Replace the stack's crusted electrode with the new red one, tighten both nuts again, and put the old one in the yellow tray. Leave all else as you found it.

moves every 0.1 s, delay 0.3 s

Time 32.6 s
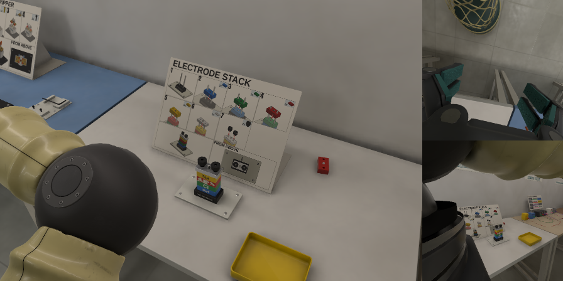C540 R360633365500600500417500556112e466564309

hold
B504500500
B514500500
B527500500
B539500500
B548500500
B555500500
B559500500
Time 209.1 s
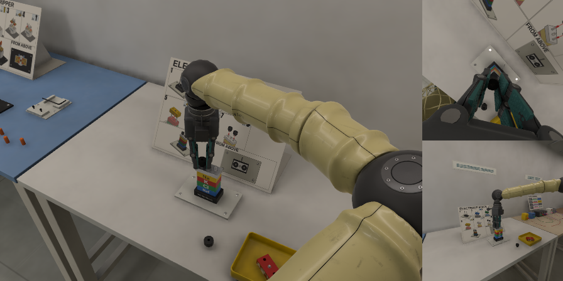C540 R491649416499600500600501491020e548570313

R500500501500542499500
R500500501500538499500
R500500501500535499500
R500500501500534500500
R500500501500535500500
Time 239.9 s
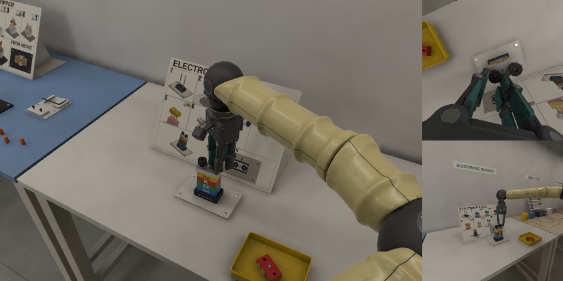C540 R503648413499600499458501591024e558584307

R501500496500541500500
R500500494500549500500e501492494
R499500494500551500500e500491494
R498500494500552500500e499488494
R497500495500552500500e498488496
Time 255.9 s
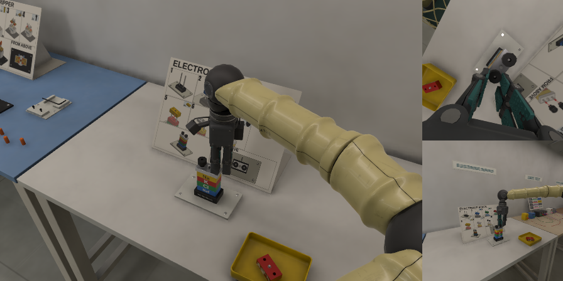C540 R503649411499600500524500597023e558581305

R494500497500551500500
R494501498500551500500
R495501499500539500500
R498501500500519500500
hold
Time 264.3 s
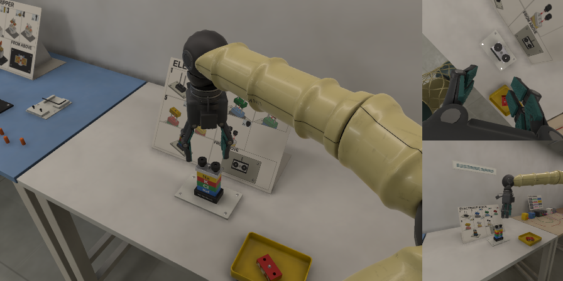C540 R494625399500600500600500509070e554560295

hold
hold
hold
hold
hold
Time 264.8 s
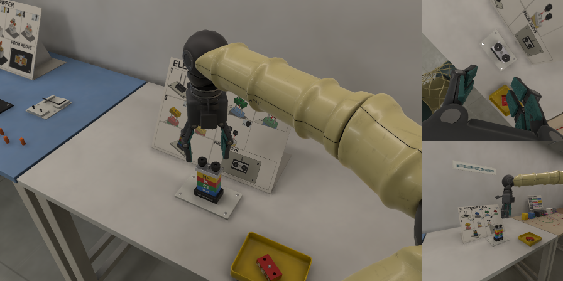C540 R494625399500600500600500509070e554560295

hold
hold
hold
hold
hold
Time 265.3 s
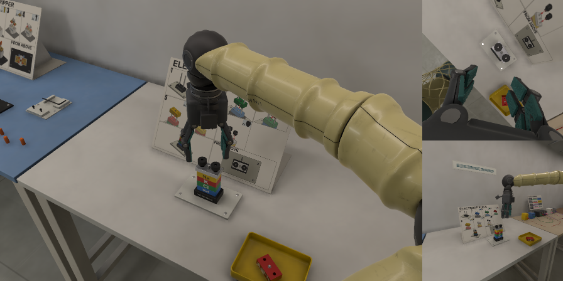C540 R494625399500600500600500509070e554560295

done
